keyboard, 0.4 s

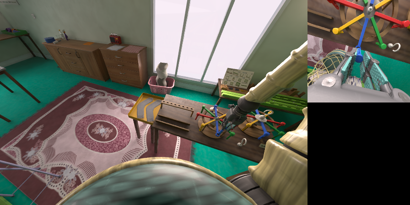R 489 617 369, 1 100 1, 94 0 -35, 20. Base. Head -8 46. Camera 871, 0 72 69, 100 0 0

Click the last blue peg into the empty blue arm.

> a3 f6 x20
